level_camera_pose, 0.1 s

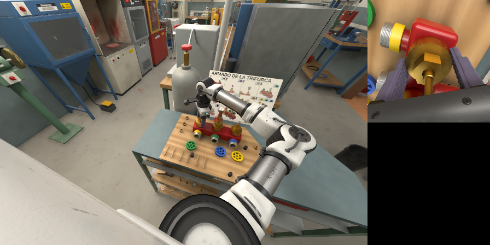R 98 508 499, 0 100 0, -19 0 98, 58. Base. Camera 602, 0 72 69, 100 0 0
R525627375500600500481500598058 B500500500

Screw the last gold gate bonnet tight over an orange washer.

R524627375501600499530500595049
